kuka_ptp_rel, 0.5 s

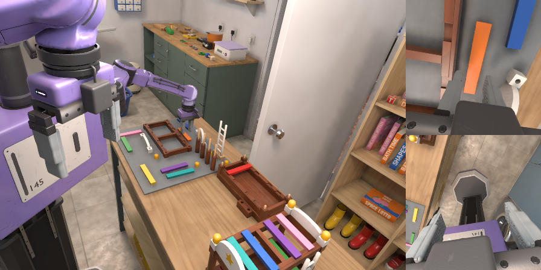R joints 154 31 74 96 98 130 -163, 348 -90 544, 0 0 -100, 0 -100 0, 94. L joints 95 127 63 78 -66 -79 119, 97 746 54, 0 0 -100, 57 82 0, 34. Torso joints 803. Base. Camera 624 -317 793, -32 78 -54, 90 43 10

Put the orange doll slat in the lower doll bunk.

R: PTP_REL {A1 0.02, A2 0.08, A3 0.01, A4 0.08, A5 0.00, A6 0.00, A7 0.02}
L: PTP_REL {A1 2.46, A2 -2.06, A3 -5.85, A4 -2.93, A5 -0.66, A6 4.72, A7 -2.28}
